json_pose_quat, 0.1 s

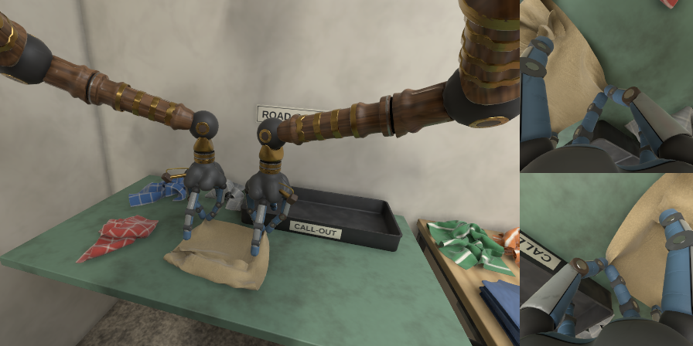R 606 -64 57, 0 0 -100, -1 100 0, 0, tips 0 -10 180, 116 0 177, 0 9 180, -124 0 174. L 609 132 57, 0 0 -100, -1 100 0, 0, tips 0 8 180, 116 0 177, 0 -11 180, -116 0 177. Base. Camera -42 -196 485, 90 22 -36, 26 -96 6
{"right": {"position": [0.606, -0.064, 0.057], "rotation": [0.002, -0.003, 1.000, 0.001], "gripper": 0.000, "thumb": [0.000, -0.010, 0.180], "index": [0.116, 0.000, 0.177], "middle": [0.000, 0.009, 0.180], "ring": [-0.124, 0.000, 0.174]}, "left": {"position": [0.609, 0.132, 0.057], "rotation": [0.002, -0.003, 1.000, 0.001], "gripper": 0.000, "thumb": [0.000, 0.008, 0.180], "index": [0.116, 0.000, 0.177], "middle": [0.000, -0.011, 0.180], "ring": [-0.116, 0.000, 0.177]}, "base": [0.000, 0.000, 0.000]}

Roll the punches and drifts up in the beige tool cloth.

{"right": {"position": [0.600, -0.064, 0.072], "rotation": [0.000, -0.002, 1.000, 0.000], "thumb": [0.000, 0.006, 0.171], "middle": [0.000, -0.011, 0.167], "ring": [-0.129, 0.000, 0.171]}, "left": {"position": [0.603, 0.132, 0.072], "rotation": [0.001, -0.003, 1.000, 0.001], "thumb": [0.000, -0.007, 0.171], "middle": [0.000, 0.011, 0.167]}, "base": [0.000, 0.000, 0.001]}
